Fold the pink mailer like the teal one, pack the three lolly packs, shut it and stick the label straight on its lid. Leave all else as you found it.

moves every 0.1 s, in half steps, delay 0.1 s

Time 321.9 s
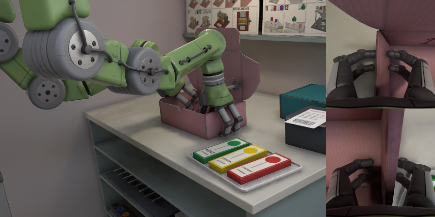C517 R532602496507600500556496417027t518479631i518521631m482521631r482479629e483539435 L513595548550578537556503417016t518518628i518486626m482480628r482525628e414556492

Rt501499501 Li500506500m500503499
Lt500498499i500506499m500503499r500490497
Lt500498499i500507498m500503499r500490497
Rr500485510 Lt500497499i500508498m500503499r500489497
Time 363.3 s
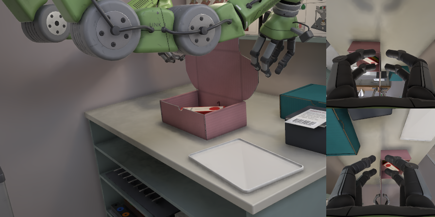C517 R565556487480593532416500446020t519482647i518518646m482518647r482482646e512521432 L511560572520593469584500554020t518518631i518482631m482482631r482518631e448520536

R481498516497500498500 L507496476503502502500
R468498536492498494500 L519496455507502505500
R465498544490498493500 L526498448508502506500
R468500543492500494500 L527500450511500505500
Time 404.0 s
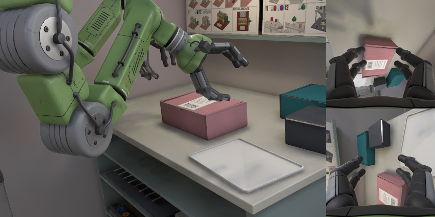C517 R537556467574566512443571458079t518453647i518548647m482548647r482452647e458555402 L493560542534594506567472568069t518542645i518457645m482457645r482543645e421542499

hold
hold
hold
R495498497 L497498498
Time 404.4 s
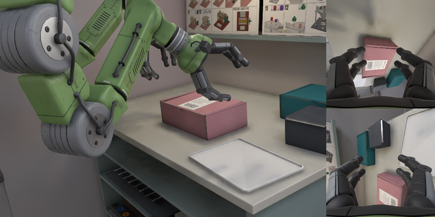C517 R537556466574566512443571458079t518453647i518548647m482548647r482452647e458555402 L494560541533594506567472568070t518543645i518457645m482457645r482543645e421542499

R495498497
L499498497
hold
hold
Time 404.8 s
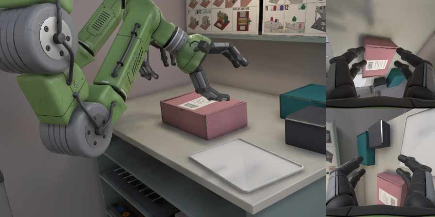C517 R536556466574566512443571458079t518453647i518548647m482548647r482452647e458555401 L494559541533594506567472568070t518543645i518457645m482457645r482543645e421542499

hold
hold
hold
hold
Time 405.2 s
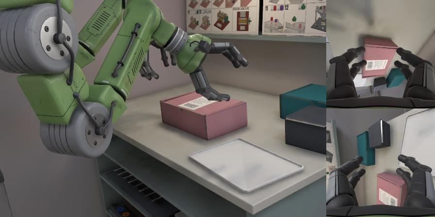C517 R536556466574566512443571458079t518453647i518548647m482548647r482452647e458555401 L494559541533594506567472568070t518543645i518457645m482457645r482543645e421542499

hold
hold
hold
hold
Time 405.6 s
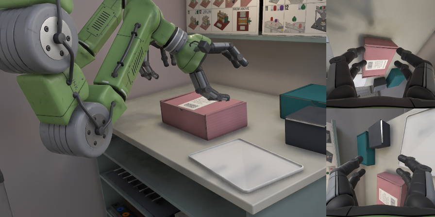C517 R536556466574566512443571458079t518453647i518548647m482548647r482452647e458555401 L494559541533594506567472568070t518543645i518457645m482457645r482543645e421542499

done
